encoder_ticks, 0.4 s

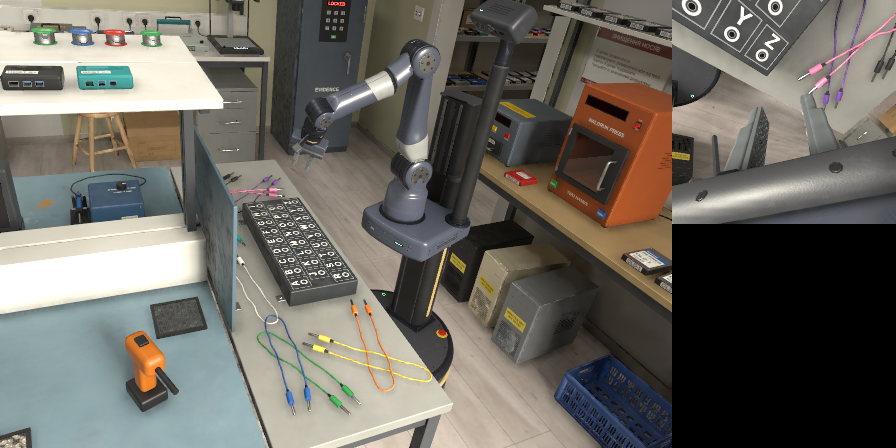R joints 23 13 100 -26 67 -49, 358 -221 206, -11 -39 -92, 60 -76 25, 32. Torso joints 471. Base. Camera 1418 873 924, -65 -56 -52, -70 70 12
2306,2195,3184,1755,2807,1496,32,471,0,0,2048

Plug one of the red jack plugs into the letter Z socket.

2390,2332,3048,1708,2775,1320,32,471,0,0,2048
